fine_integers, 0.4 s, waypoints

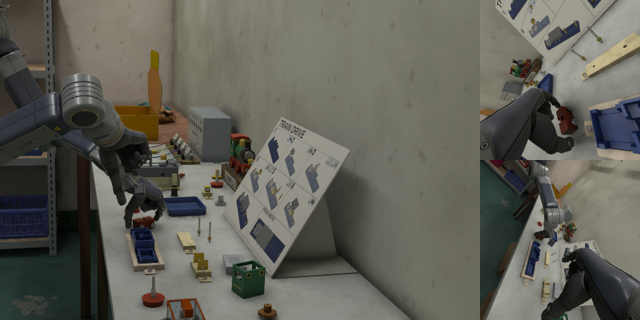R 452 -327 209, 30 14 -94, 21 96 21, 72, tips 15 -12 123, 15 106 124, 6 43 74, -10 40 67, -21 39 60. L 486 19 21, -13 32 -94, -86 -50 -6, 43, tips 15 -7 124, 15 -87 125, 6 -44 75, -10 -40 66, -22 -39 59. Base. Camera 460 -1458 517, 17 96 -22, 98 -17 5
45233,-32656,20899,3418,28238,2629,7171,1514,-1228,12299,1545,10553,12378,596,4333,7393,-1013,4008,6660,-2107,3900,5980,48646,1921,2128,-25142,14315,4017,4325,1500,-700,12428,1529,-8657,12516,620,-4393,7463,-1007,-4030,6638,-2161,-3910,5943,0,0,0

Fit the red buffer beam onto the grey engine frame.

45237,-32679,20891,3419,28235,2634,7158,1492,-1200,12307,1566,10565,12421,596,4332,7383,-1023,4044,6649,-2076,3899,5982,48638,1718,2301,-25159,14280,4027,2541,1430,-1060,12429,1458,-8307,12514,621,-4398,7383,-1003,-4025,6617,-2109,-3911,5946,0,0,0
